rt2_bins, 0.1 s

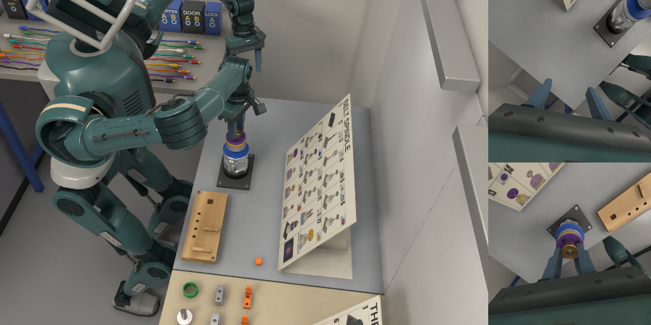R 388 -5 180, 0 0 -100, -41 -91 0, 29. L 386 258 181, 13 -22 -97, -87 -50 0, 66. Base. Camera 517 -911 1103, -8 65 -76, 99 13 1

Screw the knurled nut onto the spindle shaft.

0 128 128 128 129 129 89 212 128 128 128 128 128 128 103 128 128 128
